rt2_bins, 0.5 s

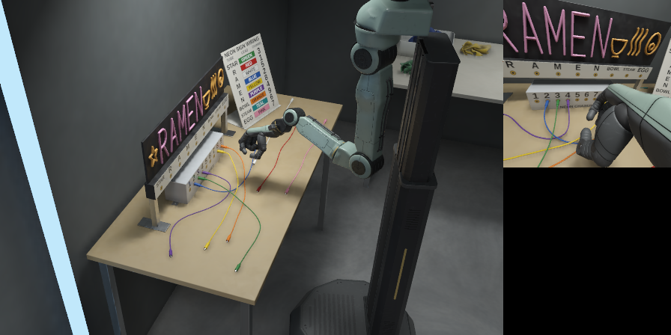R 497 -182 1001, 33 34 -88, 75 -66 2, 8, tips 22 37 129, 24 76 131, 8 53 90, -14 48 79. Base. Camera 323 1687 2305, 7 -81 -59, -100 -9 0

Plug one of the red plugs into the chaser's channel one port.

0 92 119 144 128 124 193 236 128 128 128 128 128 128 128 128 128 128 128 128 128 128 128
